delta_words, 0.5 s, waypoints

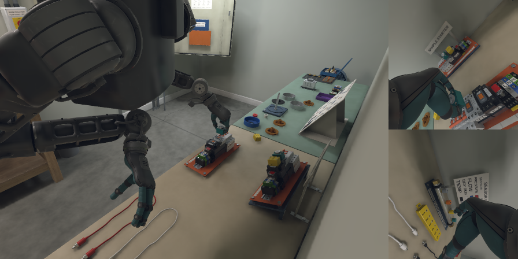R -163 473 392, -47 72 -51, 76 4 -64, 96, tips 15 -12 123, 21 106 124, 4 106 125, -13 107 122. L 139 539 908, 16 97 20, -81 1 59, 20, tips 16 -22 124, 17 -69 125, 6 -45 63, -10 -43 56. Base. Camera 687, 1 51 86, 100 -2 0

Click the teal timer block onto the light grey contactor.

R right 0t500500500i500500500r500500500 L left 9 down 17 away 4 cw 3 close 15t504474492i502525492m500500500r500500500 B500500500
